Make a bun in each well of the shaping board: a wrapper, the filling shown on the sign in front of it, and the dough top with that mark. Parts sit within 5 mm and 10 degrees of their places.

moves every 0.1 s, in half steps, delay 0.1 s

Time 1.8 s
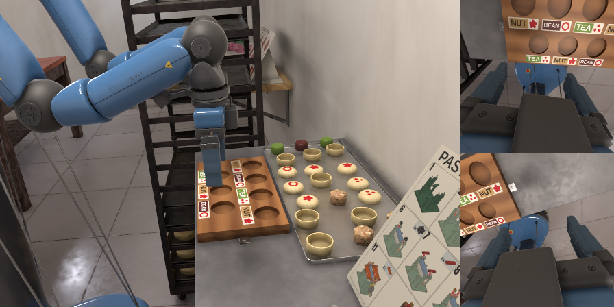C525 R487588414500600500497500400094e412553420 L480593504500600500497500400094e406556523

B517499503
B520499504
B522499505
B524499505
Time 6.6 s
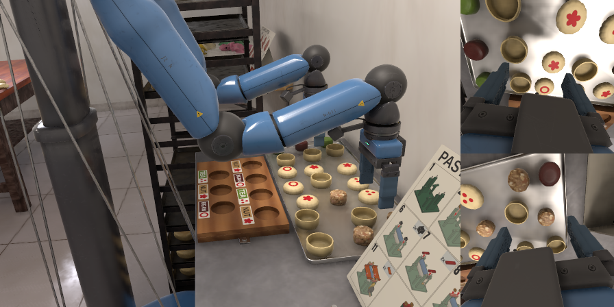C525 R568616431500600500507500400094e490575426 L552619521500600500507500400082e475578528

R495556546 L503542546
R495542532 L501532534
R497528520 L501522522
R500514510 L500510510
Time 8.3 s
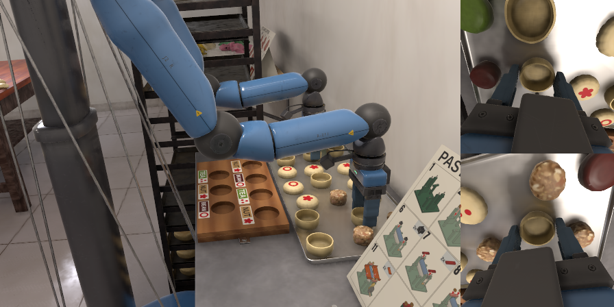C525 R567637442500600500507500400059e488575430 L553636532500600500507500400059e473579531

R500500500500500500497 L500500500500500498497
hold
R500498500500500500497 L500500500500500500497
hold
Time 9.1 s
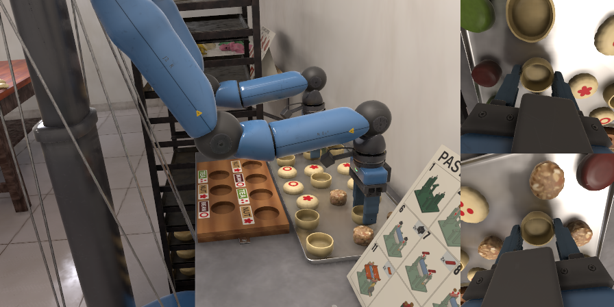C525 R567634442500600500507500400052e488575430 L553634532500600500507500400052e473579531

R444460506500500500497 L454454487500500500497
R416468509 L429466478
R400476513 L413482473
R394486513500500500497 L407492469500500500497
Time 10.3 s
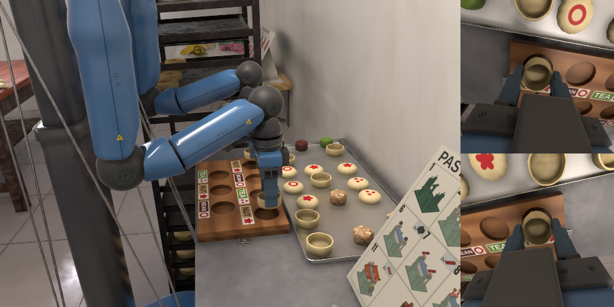C525 R512625449500600500507500400047e441585421 L506626517500600500507500400047e431585533

R496502502500500500497 L496502500500500502497
hold
hold
hold
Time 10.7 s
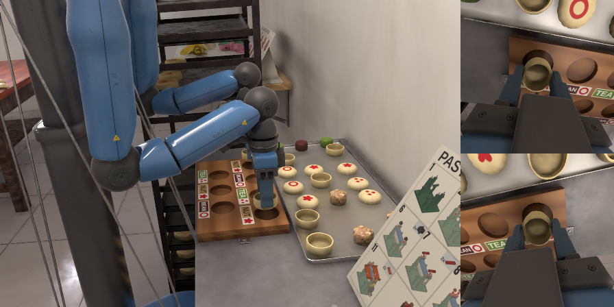C525 R511626450500600500507500400046e439584419 L505626517500600500507500400046e429584533

hold
R500514500 L500514500
R500530500 L500530498
R500532500 L500532498
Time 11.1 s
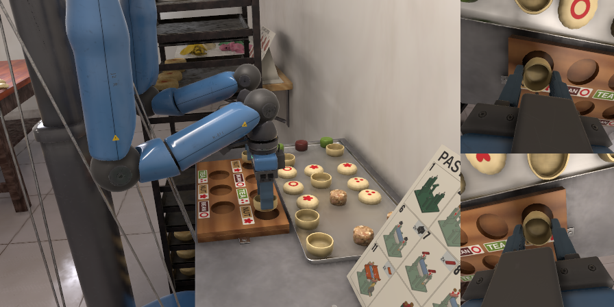C525 R511628450500600500507500400046e439584419 L505628517499600500507500400046e429584533

R500526498 L500526500
R500518498 L500518500
R500510500502500500519 L500512500498500498519
R500506500
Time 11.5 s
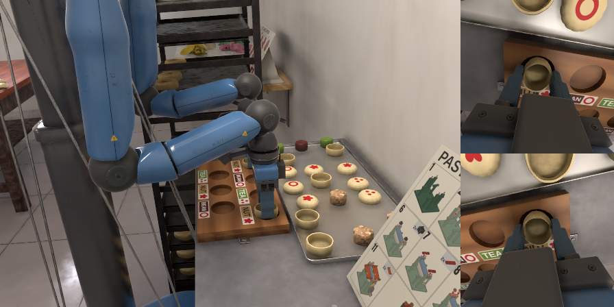C525 R511633449500600500507500400046e438584419 L505633517500600500507500400046e428584533

R500502500 L500500500500500500500
L500500500
hold
hold
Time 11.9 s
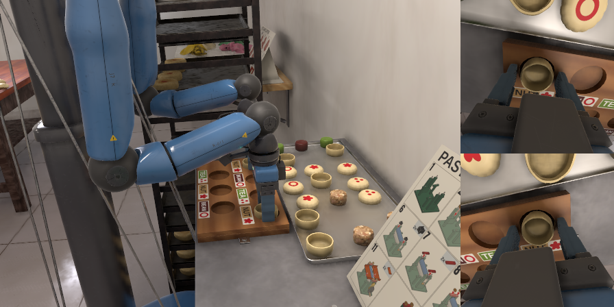C525 R511634449500600500507500400065e438584419 L505634517500600500507500400065e427584533

R500496500 L500498500
R498484500 L500484500
R502472498500500500497 L502470498500500500497
R518474491 L521472481
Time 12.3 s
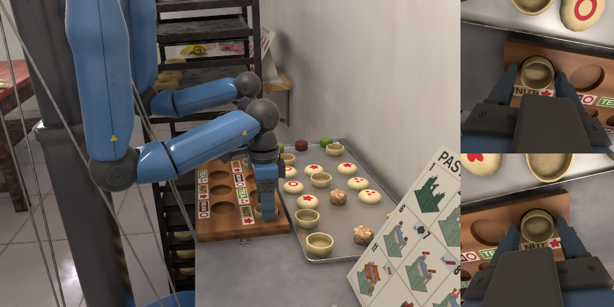C525 R511632449500600500507500400065e438584419 L505632517500600500507500400065e428584533

R539482483 L541482461
R555490474 L558492446
R565496468 L566496436500500500497
R567498468498500500497 L572498432
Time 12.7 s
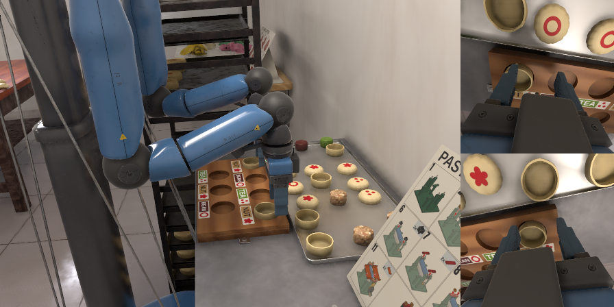C525 R520628445500600501507501400062e444585422 L515628508500600500507500400059e438585531

R567498468 L570498432500500500497
R565500468500500500497 L568498432
R565502468 L568500434498500500497
R567502468500500498497 L570502434
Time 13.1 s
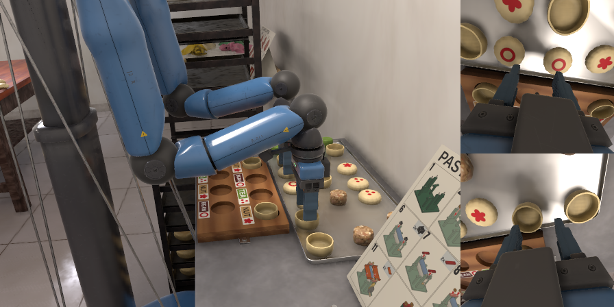C525 R535628438499600501507501400056e456585425 L530628492500600501507501400053e456583524

R567502468 L570502432
R565502468498500500500 L568500432
R565502468 L568500434
R561502470 L564502440
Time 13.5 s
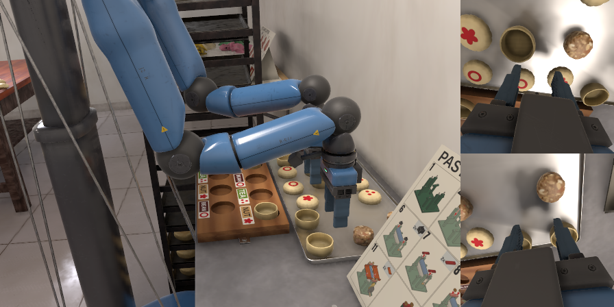C525 R550629431499600500507500400053e469582425 L546629478499600500507500400053e473577515

R553502474 L556502448500500498497
R539504481500500498497 L541502459
R524502489 L527502473
R512500494 L512502488
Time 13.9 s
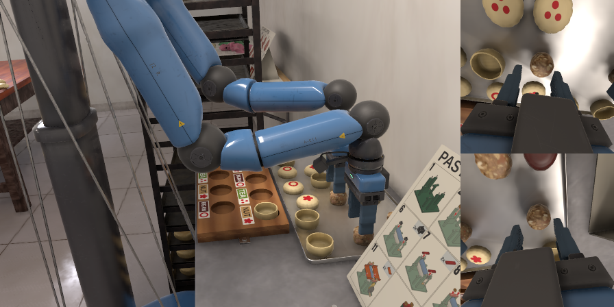C525 R560630426500600500507500400053e480579424 L557630467500600501507501400050e486569506

hold
R498500500
hold
hold
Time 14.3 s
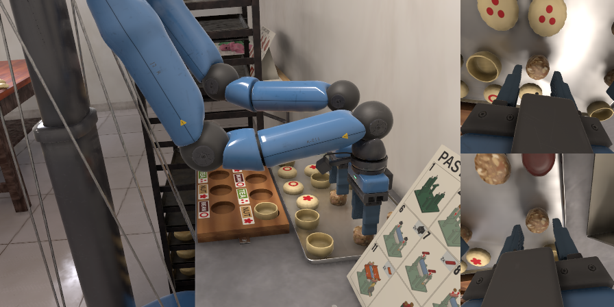C525 R561630425500600500507500400050e482579424 L557630466500600500507500400050e488567505

hold
R500508500500500500497 L500508498500500500497
R502518500 L500518498
R502520500 L500520500
R500516500 L500516500
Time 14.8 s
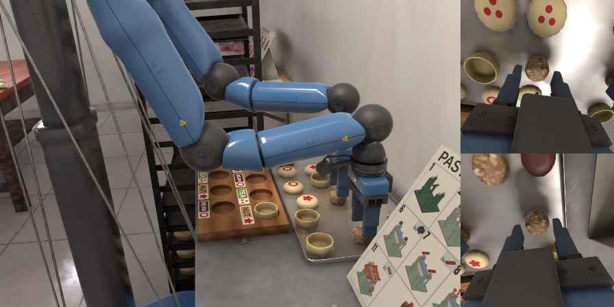C525 R561632425500600500507500400050e482579424 L558632466500600500507500400050e488567504

R498510500500500500497 L500510500
R500506500 L500506500
hold
hold
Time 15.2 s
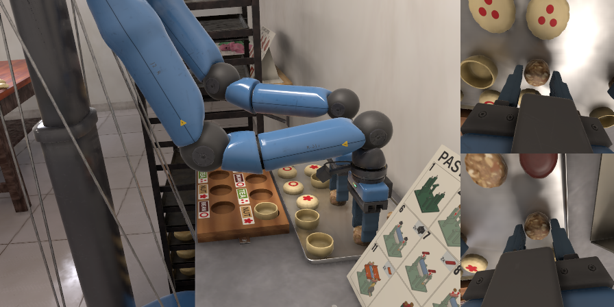C525 R562635425500600500507500400044e482579424 L558635466500600500507500400047e488567504

R500500500500500500497 L500500500498500500497
hold
R498500500500500500497 L498500500500500500497
hold
